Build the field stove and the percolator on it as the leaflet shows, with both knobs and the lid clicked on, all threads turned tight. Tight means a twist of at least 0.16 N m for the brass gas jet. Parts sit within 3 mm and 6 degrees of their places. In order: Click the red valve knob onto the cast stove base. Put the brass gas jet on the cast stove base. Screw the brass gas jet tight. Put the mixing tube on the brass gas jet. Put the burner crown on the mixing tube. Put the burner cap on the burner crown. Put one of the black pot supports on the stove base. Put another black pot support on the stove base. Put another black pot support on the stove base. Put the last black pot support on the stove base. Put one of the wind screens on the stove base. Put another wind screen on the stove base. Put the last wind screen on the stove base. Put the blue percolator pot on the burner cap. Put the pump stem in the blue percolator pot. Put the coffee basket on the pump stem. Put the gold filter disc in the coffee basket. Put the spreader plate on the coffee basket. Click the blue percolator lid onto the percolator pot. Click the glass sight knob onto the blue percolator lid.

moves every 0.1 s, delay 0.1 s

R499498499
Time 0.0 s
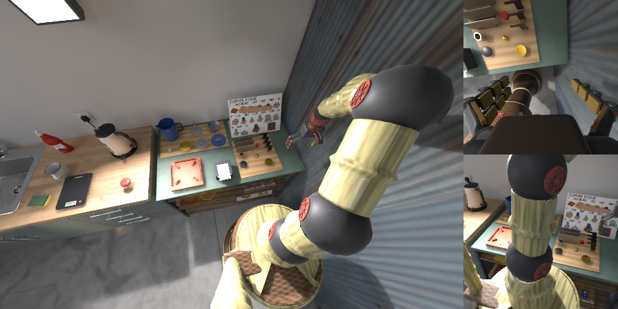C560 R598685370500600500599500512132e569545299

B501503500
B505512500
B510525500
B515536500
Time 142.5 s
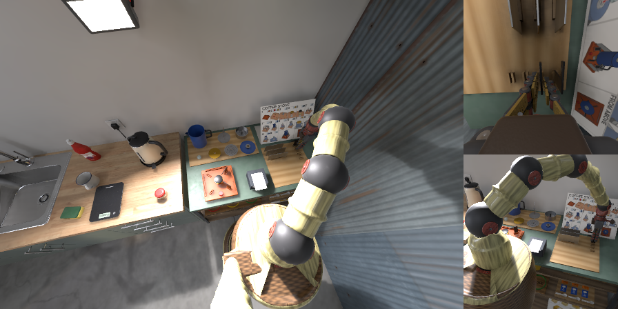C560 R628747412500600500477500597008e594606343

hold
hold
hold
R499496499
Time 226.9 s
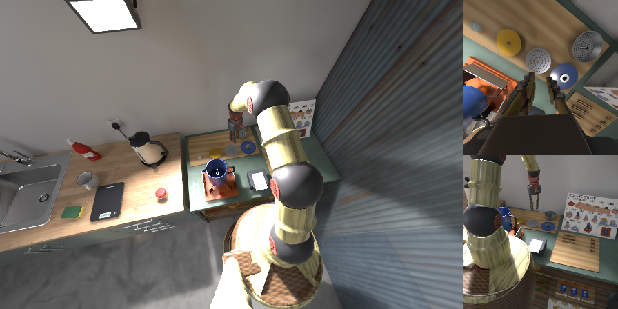C560 R509717409500600499567501574026e529575333

R518524542
R518524542
R519525543
R519525542
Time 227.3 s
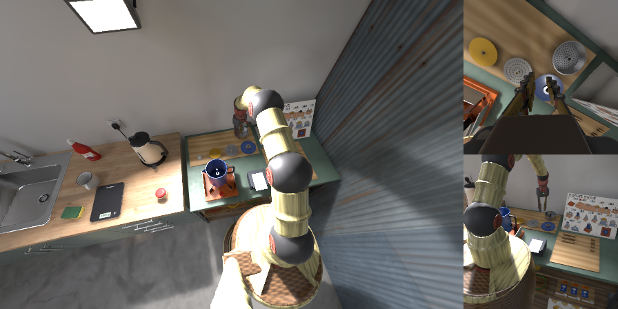C560 R516729427500600499567501574026e532591346

R517523539
R515520535
R511514526
R507509516
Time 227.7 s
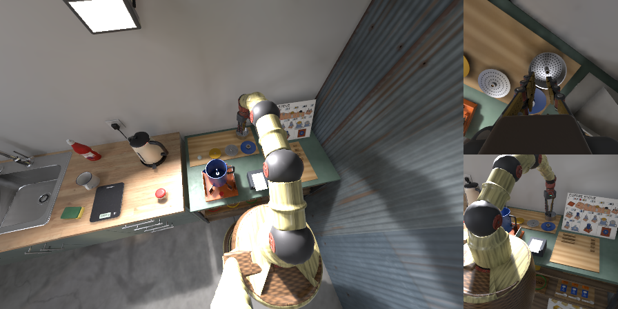C560 R523739444500600499567501574026e536611355

R504502508
hold
hold
hold
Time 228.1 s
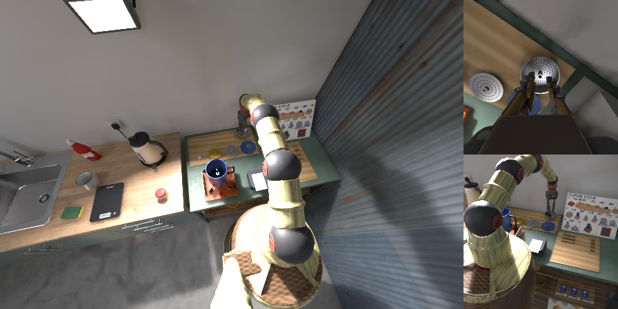C560 R524740447500600500567500574026e537616357

hold
hold
hold
R500498499
hold
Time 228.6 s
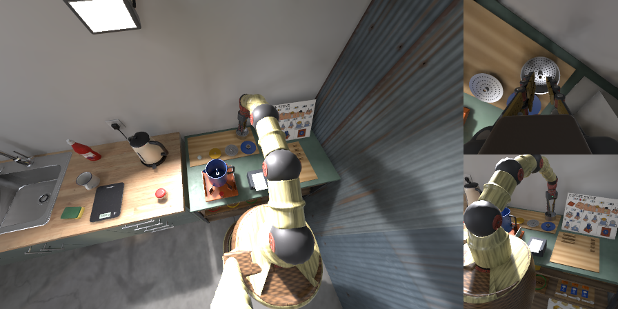C560 R524741447500600500567500574026e536617357

hold
hold
R501506499
R500514499
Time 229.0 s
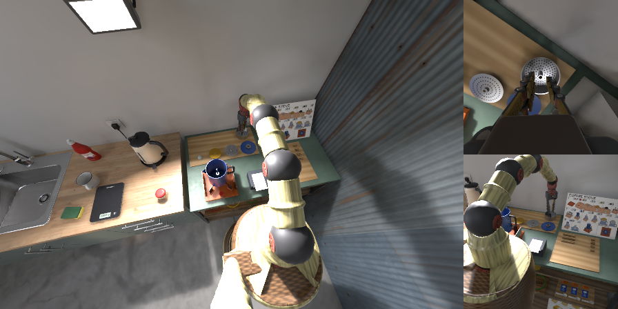C560 R524741448500600500567500574026e536617358

R500520499
R500520500
R501517498
R501510497
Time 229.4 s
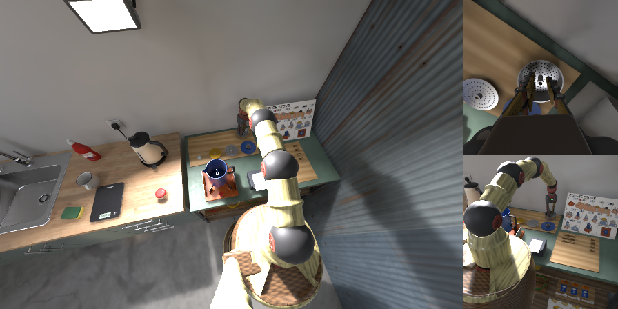C560 R523750448500600500567500574026e536624359

R501502498
R501500498
hold
R501498499500500500474
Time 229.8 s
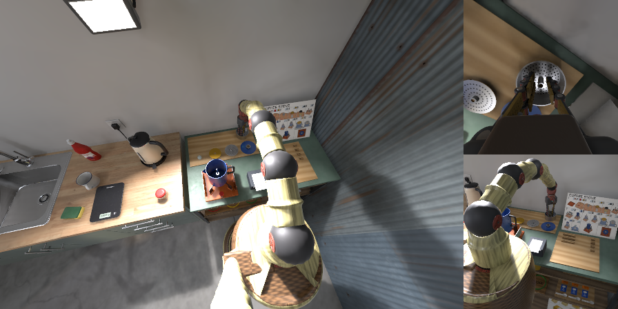C560 R523752448500600500567500574026e536626359

hold
hold
R501499498
hold
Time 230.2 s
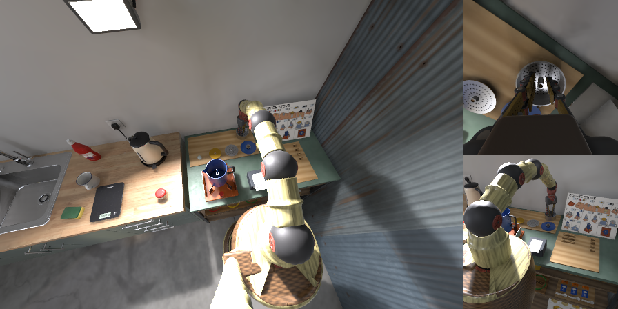C560 R523752448500600500567500574026e536626359

hold
hold
hold
hold
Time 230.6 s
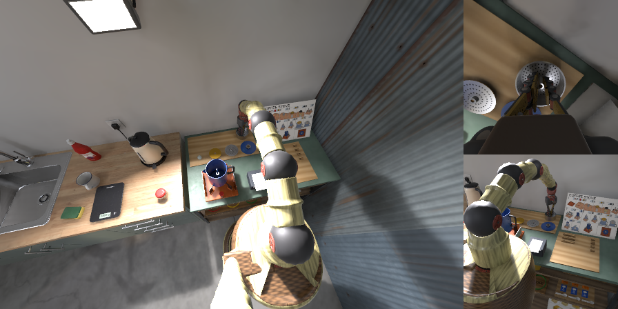C560 R523752448500600500567500574011e536626359

hold
hold
hold
hold
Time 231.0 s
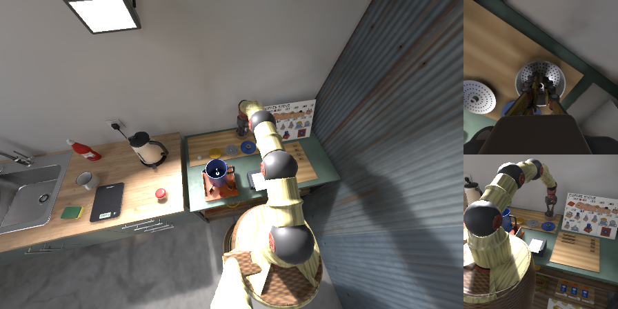C560 R523752448500600500567500574010e536626359

hold
R502497498
hold
R501497498
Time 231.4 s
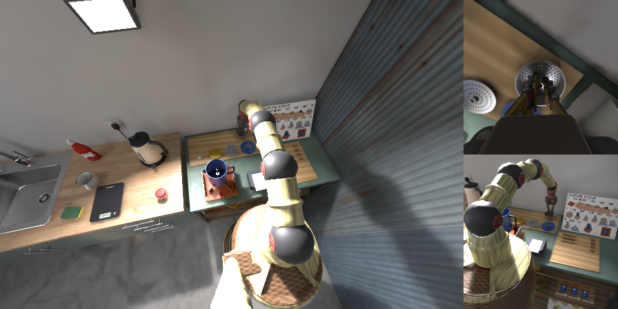C560 R524752447500600500567500574010e536626359

hold
hold
R501489498
R500479496
R495471488
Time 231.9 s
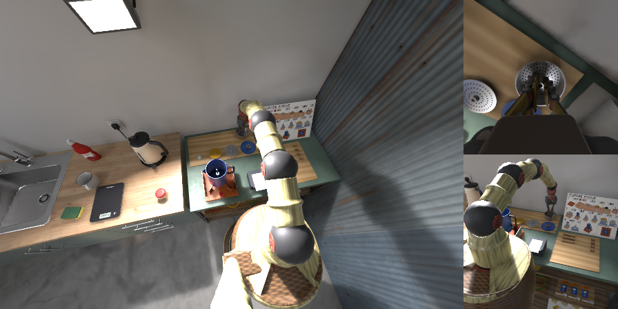C560 R523751447500600500567500574010e536625359

R489469477
R483466468
R479465463
R478466460
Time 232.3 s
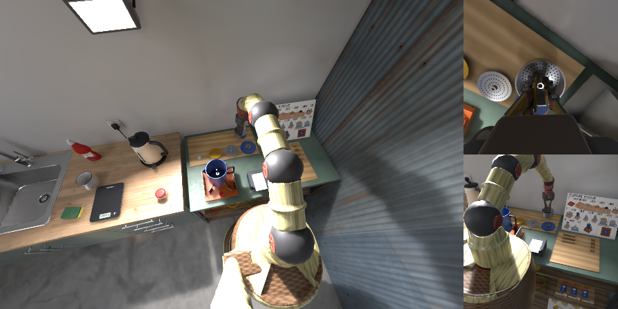C560 R518737437500600501567499574010e532602351

R478466460
R479465460
R479465460
R479466459
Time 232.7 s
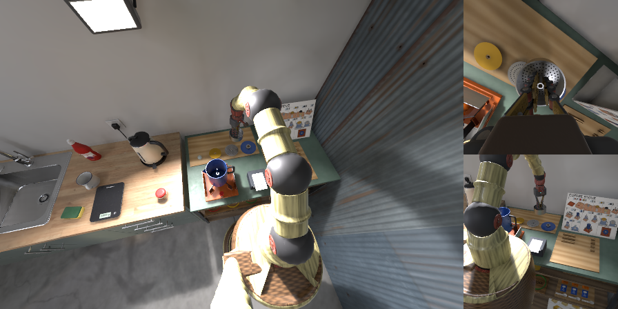C560 R510725422500600501567499574010e529588343

R478466460
R478465460
R479465460
R479465460
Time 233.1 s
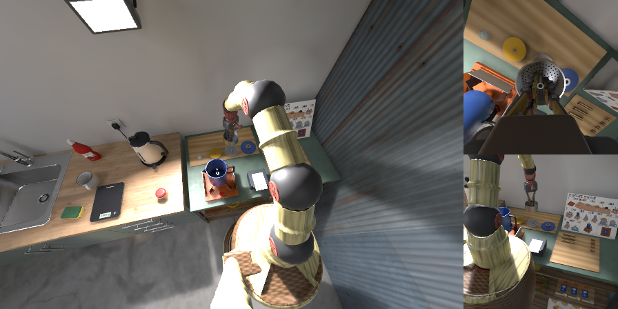C560 R500711405500600501567499574010e525571330

R478466459
R478465460
R478465460
R478465460
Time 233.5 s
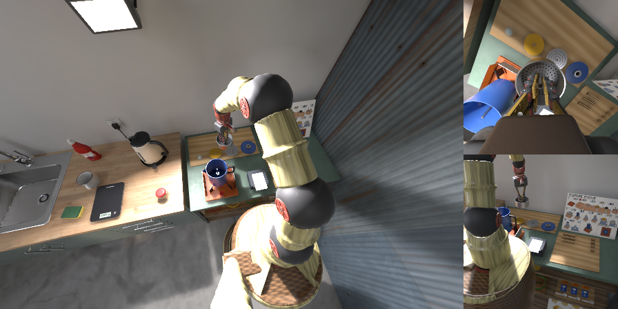C560 R491697388500600501567499574010e523558315

R478465459
R478465459
R478467460
R479473461
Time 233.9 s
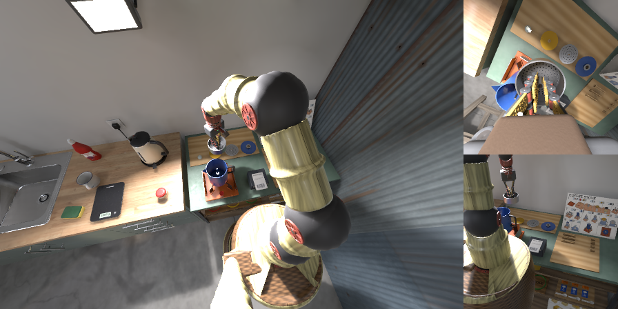C560 R482683371500600501567499574010e523548300

R480480464
R484493471
R489506479
R495519488
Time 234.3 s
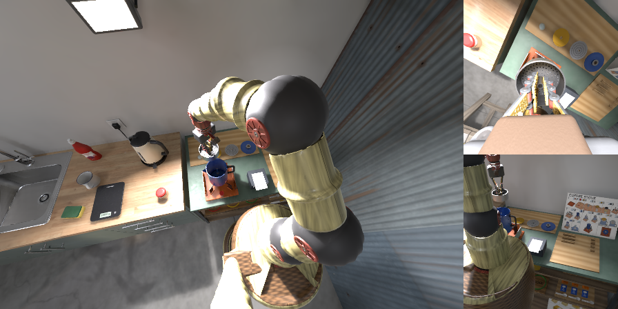C560 R473675356500600501567499574010e524543290

R498525495
R500524498
R501519499
R502509498
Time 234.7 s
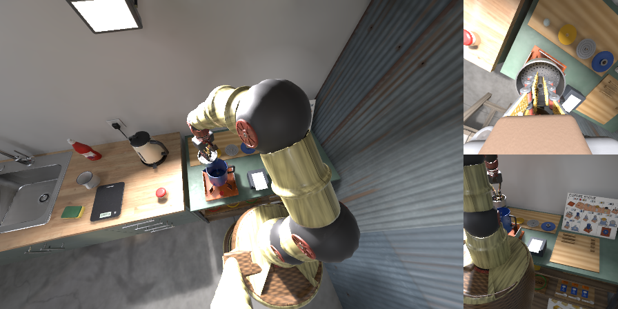C560 R472685353501600500567500574010e520546292

R502501498
hold
hold
hold
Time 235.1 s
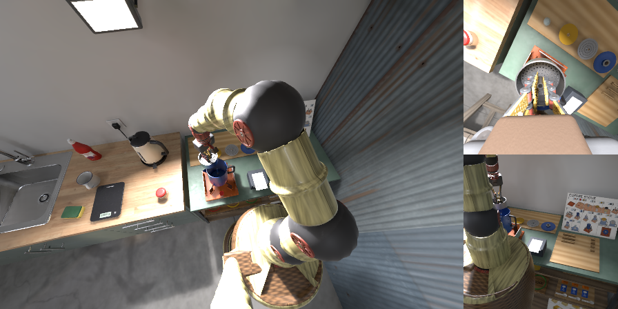C560 R472688353500600500567500574010e519547293

hold
R501499500
R501499500
hold
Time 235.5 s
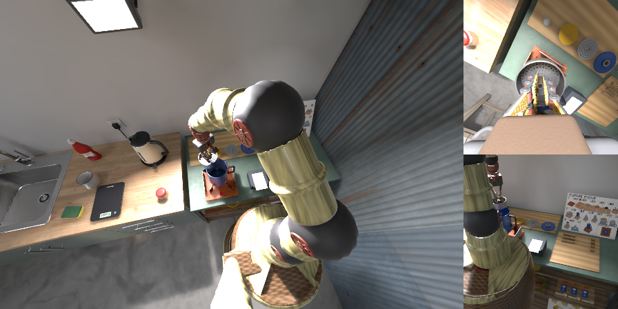C560 R472688353500600500567500574010e519547293

hold
R508499493
R514500486
R521500480
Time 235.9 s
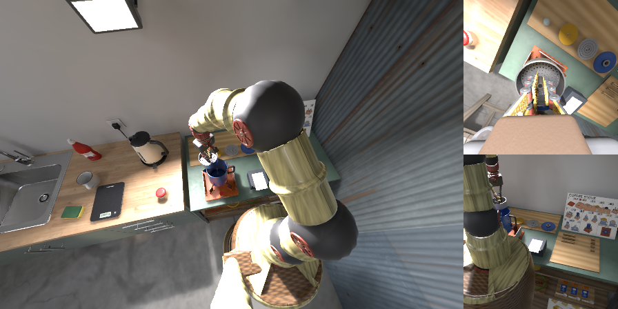C560 R474689351500600500567500574010e521546292

R524500478
R521500480
R515500485
R508504492
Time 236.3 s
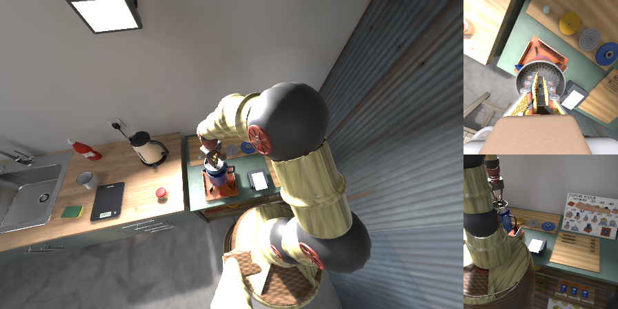C560 R481689345500600500568500574010e525544288

R503507497
R501507499
R502505498
R503505497
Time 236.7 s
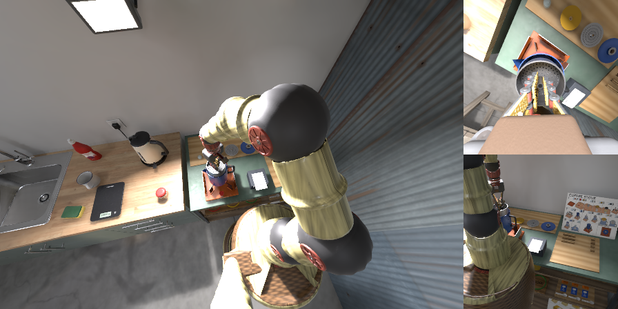C560 R483692343500600500567500574010e525545288

R502504498
R501502499
R501500499
hold
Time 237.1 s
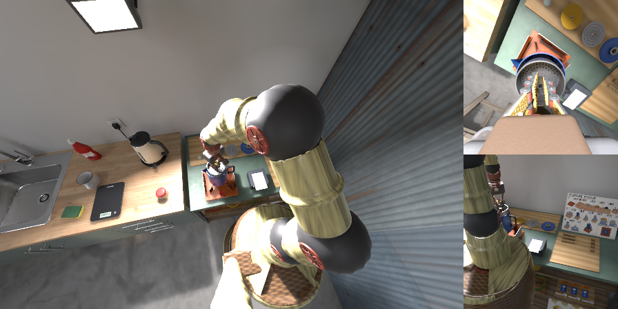C560 R483695342500600500567500574010e524546289

hold
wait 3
R502498498
hold
hold
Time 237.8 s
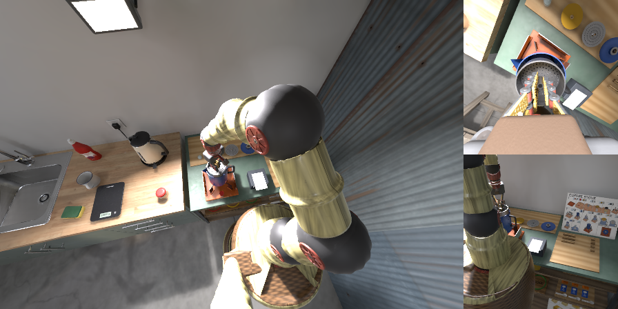C560 R483695342500600500567500574010e524546289

hold
R501504499
R501511500
R500518501
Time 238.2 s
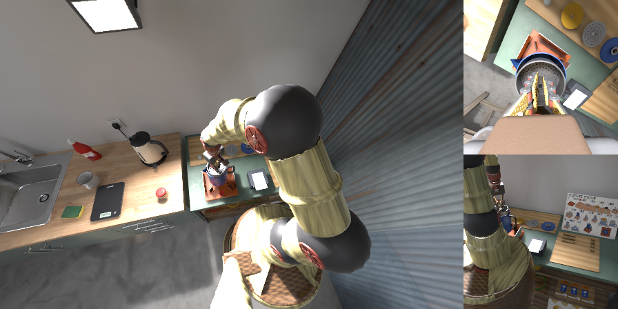C560 R483696342500600500567500574010e524546289

R500520501
R501519500
R501515500
R501511499
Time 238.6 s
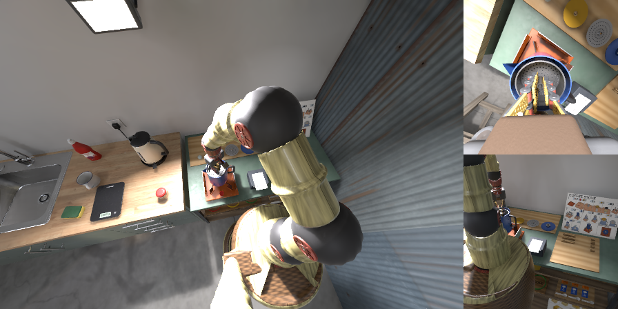C560 R483705343500600500567500574010e520550294

R501507499500500501513
hold
hold
hold
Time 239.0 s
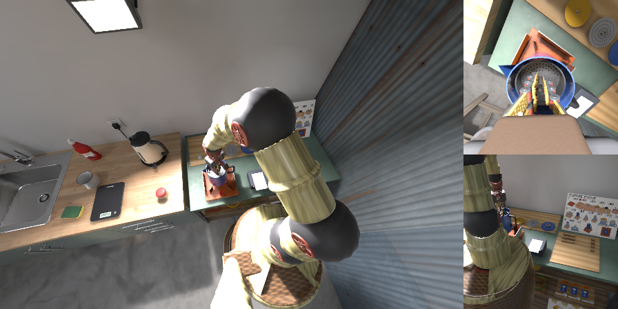C560 R483708343500600499567501574012e518553297

hold
hold
R502497499
R502489499
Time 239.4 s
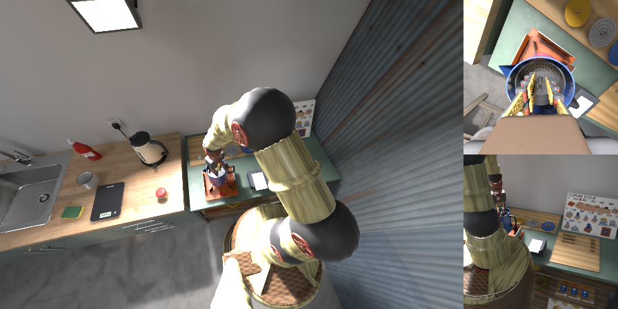C560 R483708343500600500567501574023e518553297

R501479499
R501468499
R501462500
R500464507
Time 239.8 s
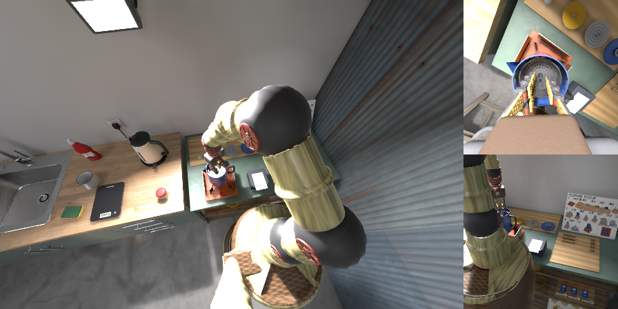C560 R483699343499600500567500574023e522548292

R498471516500500499540
R495482530500501499540
R492492541500501500540
R491500548500500500540
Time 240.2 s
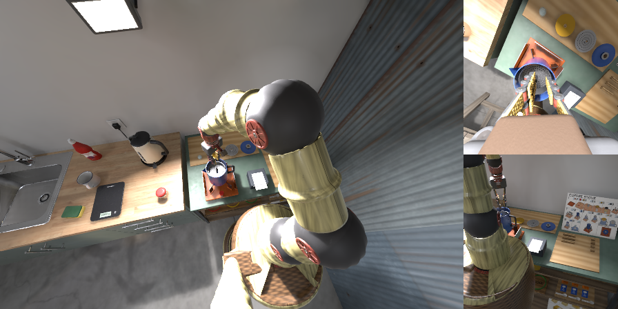C560 R481688353500600500568500573023e524545292

R492506550500500500540
R492509550501500500540
R492510549501500500540
R492512548501500500540
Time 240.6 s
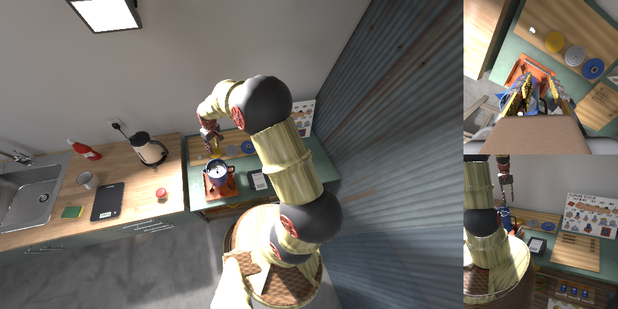C560 R476692374501600499568500573044e519553305

R492515547501500501540
R493519542502500501540
R495521534502500500540
R497524524
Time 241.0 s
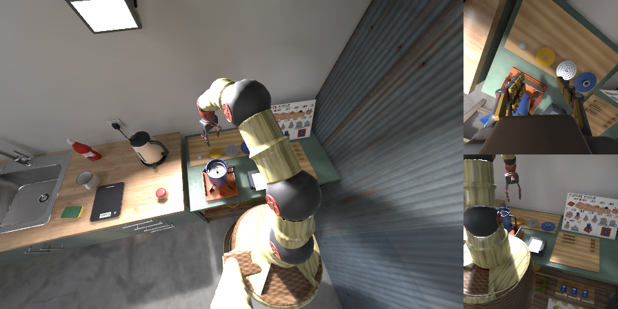C560 R472699393500600499568501573079e514565319

R497527517
R499530509
R500533502
R501534498
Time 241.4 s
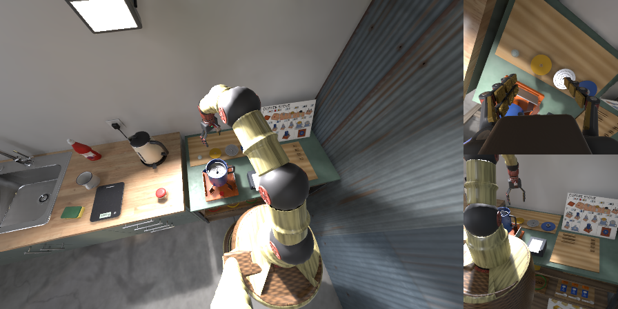C560 R471712400501600499568500573106e510576328

R501534498
R501533499
R502534498
R501534498
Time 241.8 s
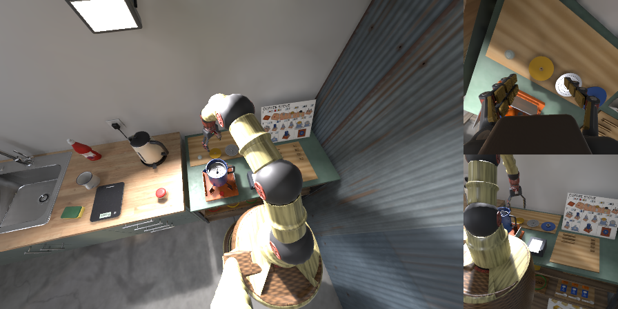C560 R471728400501600500568500573106e508585333

R501533498
R501533498
R501532499
R502527498
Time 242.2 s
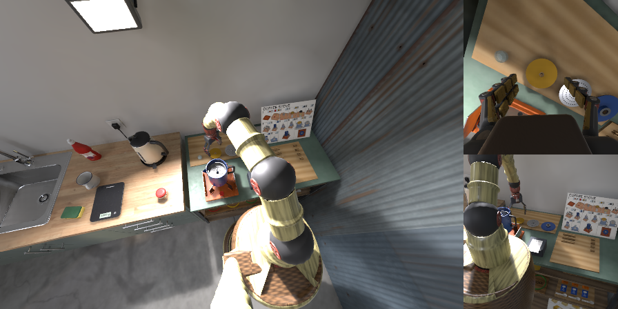C560 R471743400501600500568500573106e505596337

R502519499
R501508499
hold
hold
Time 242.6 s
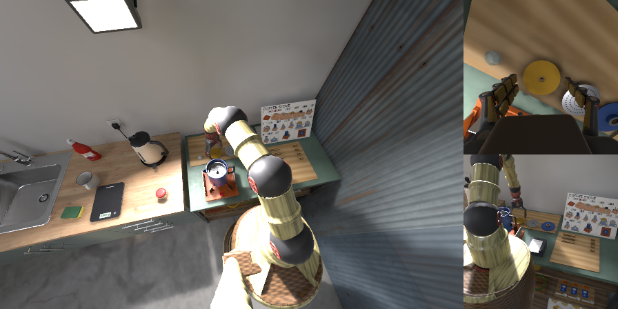C560 R471751400501600500568500573106e504602339

hold
R503504500
R504509501
R503510500
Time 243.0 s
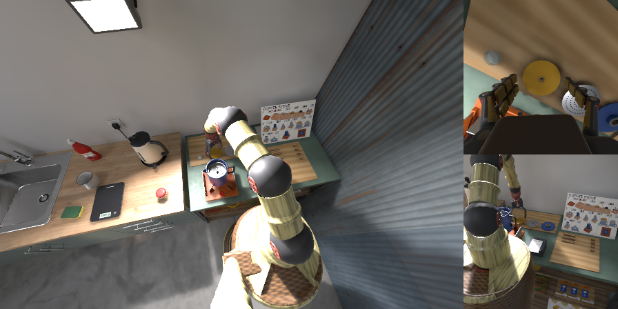C560 R472752401501600500568500573106e504603340

R501507500500500501500
R501504499
hold
hold
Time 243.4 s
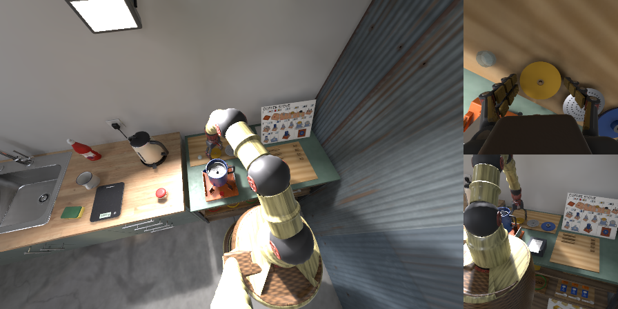C560 R472755401500600500568500573106e504606340

R501497498500500500483
R501498499
hold
hold
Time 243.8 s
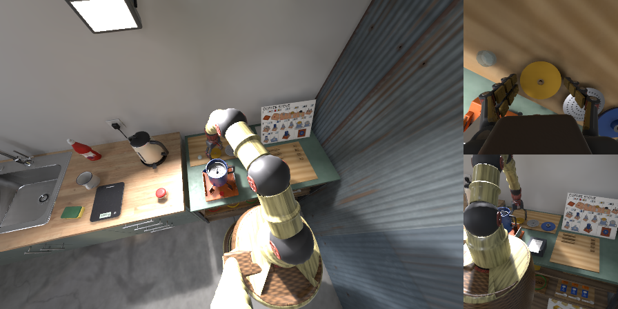C560 R472755401500600500568500573106e504606341

hold
hold
hold
hold
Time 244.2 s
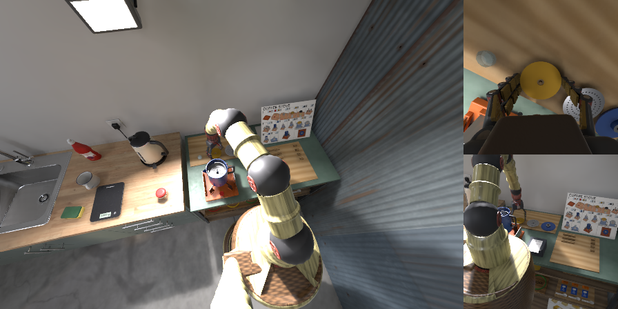C560 R472755401500600500568500573093e504606340

hold
R501498499500500500496
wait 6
R501489499
R501479499
R501465499
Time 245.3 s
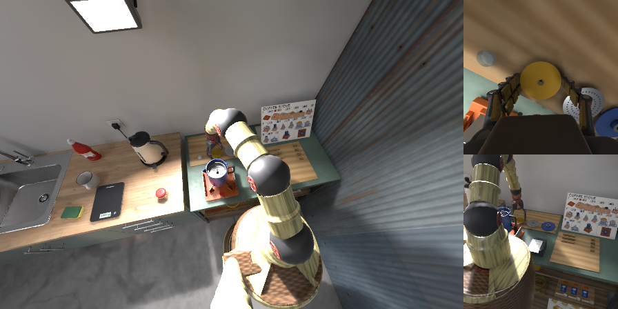C560 R472754400500600500568500573092e505605340

R502456498
R501448500
R501445499
R501445500
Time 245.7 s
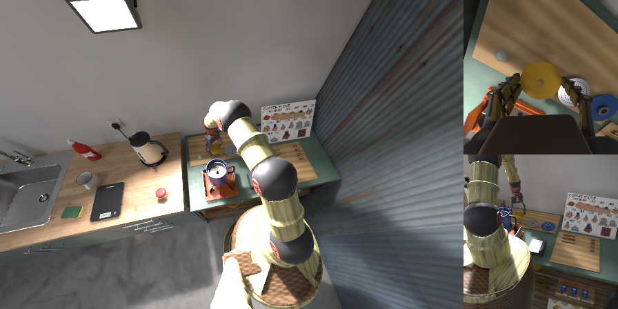C560 R472737400500600500568500573092e507592336

R501447498
R500451492500498500500
R500455482500497500500
R500460469499496499500
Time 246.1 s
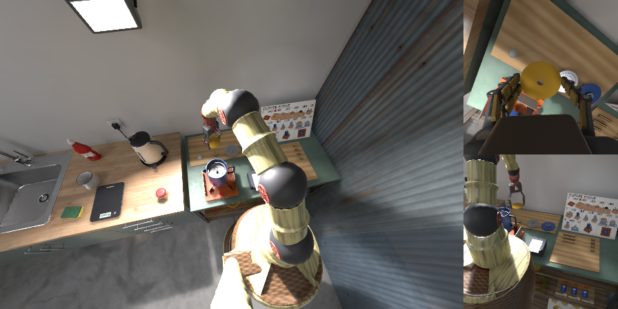C560 R472715399499600501567500574092e510577328

R500464460499495499500
R499470454499494500500
R499474450499494500500
R499478449498494500500
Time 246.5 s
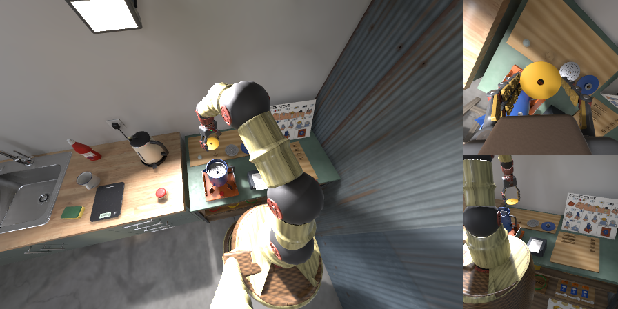C560 R471700384500600501561499579092e513563315

R499479449498493500500
R499481451498493500500
R500483453499494499500
R500489460499495500500
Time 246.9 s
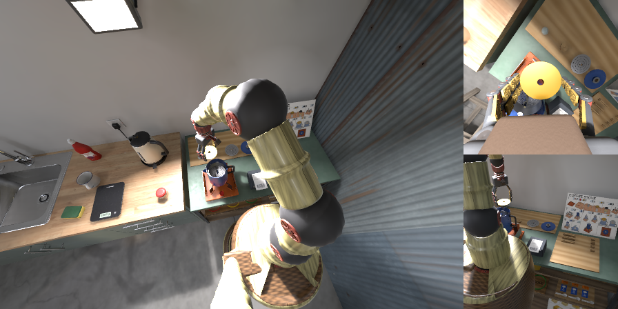C560 R471692363500600500553500585092e517552301

R500497469499496500500
R500506482
R500511492499499500500
R501508497
